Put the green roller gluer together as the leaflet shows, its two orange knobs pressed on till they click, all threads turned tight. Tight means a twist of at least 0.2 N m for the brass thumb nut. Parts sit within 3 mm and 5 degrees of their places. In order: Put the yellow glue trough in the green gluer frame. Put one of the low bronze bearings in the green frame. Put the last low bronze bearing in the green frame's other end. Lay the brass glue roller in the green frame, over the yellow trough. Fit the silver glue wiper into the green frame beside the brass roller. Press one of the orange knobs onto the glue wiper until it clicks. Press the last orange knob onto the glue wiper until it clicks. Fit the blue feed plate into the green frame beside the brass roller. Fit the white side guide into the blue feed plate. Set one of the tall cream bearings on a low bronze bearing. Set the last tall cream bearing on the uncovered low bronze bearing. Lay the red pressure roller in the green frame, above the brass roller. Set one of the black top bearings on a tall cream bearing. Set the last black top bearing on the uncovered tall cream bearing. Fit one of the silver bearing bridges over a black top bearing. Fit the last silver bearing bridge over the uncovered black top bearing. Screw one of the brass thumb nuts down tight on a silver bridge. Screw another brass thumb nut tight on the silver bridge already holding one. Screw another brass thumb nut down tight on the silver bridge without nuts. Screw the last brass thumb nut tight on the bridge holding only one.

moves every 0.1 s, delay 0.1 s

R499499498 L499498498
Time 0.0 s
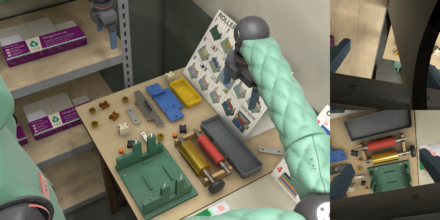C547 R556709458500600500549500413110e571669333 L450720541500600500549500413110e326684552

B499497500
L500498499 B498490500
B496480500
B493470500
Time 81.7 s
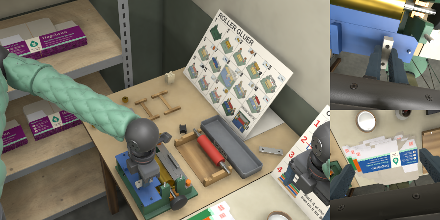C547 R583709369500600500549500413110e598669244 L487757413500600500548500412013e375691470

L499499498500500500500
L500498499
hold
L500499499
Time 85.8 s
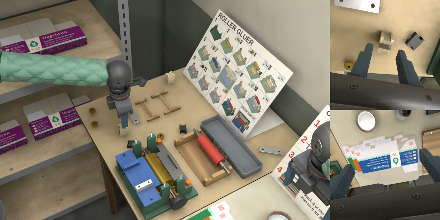C547 R583709369500600500549500413110e598669244 L466765482500600500536500407040e343687459

hold
L500507498500501500500
L500516498500502500500
L500519499
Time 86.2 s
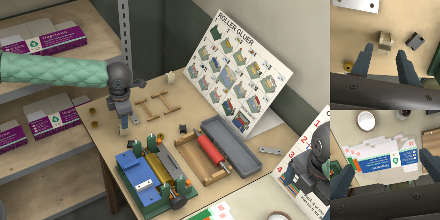C547 R583708369500600500549500413110e598669244 L466767481500600500535500406040e343687459

L499516499
L499510498
L499504499
L500500499
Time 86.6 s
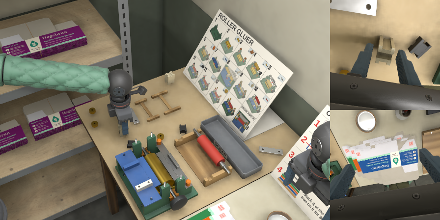C547 R583709369500600500549500413110e598669244 L466774481500600500535500406040e344688459

hold
L500498499500500500460
hold
hold
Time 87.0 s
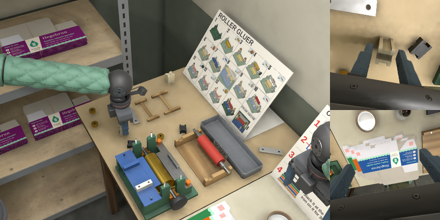C547 R583708369500600500549500413110e598669244 L466774481500600500535500406040e344688460

hold
hold
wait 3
L500489498
L501479497
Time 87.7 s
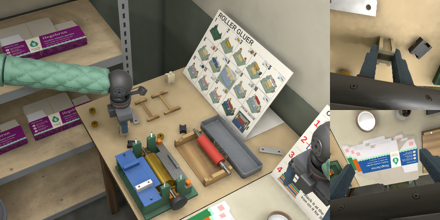C547 R583708369500600500549500413110e598669244 L466774481500600500535500406024e344688460

L505468490500498500500
L510463482500497500500
L515460476500496500500
L517460473500496501500
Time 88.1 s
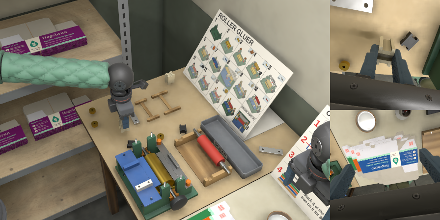C547 R583708369500600500549500413110e598669244 L468763478500600500537500407024e344688459

L519460471500496501500
L520462470500497500500
L521464468500496500500
L521469467500496500500
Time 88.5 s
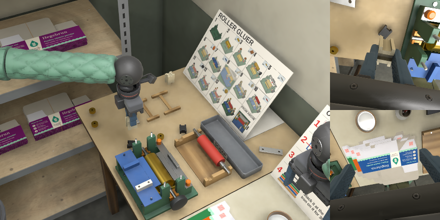C547 R583709369500600500549500413110e598669244 L476747467500600501542501409024e349688462

L521482467500495500500
L519498470499496500500
Re500504506 L512511480499497500500e520503507
L505516491
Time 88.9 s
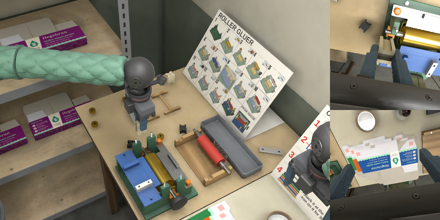C547 R583709369500600500549500413110e598669244 L484740454499600500548501412024e359689466

L500510498500499499500
hold
hold
hold
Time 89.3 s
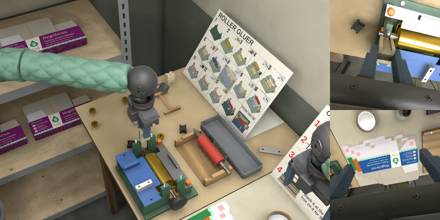C547 R583708369500600500549500413110e598669244 L486745452500600500549500413024e360689466

L500499498
L499501499
L499504499
L499507499
